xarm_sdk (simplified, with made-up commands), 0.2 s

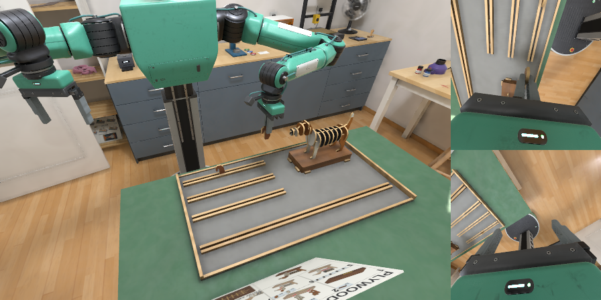R 427 -349 390, -1 0 -100, -39 -92 0, 110. L 428 254 206, 1 0 -100, -100 -1 -1, 6. Base. Camera 1040 -106 687, -74 23 -64, 32 95 -3
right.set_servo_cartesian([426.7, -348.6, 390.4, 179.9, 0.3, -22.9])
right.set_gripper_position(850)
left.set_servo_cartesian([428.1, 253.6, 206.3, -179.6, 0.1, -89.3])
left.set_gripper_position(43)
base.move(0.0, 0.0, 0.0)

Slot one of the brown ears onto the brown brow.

right.set_servo_cartesian([426.8, -348.6, 390.5, 179.9, 0.3, -22.9])
left.set_servo_cartesian([440.9, 292.3, 248.8, -179.8, 0.2, -89.3])
left.set_gripper_position(0)
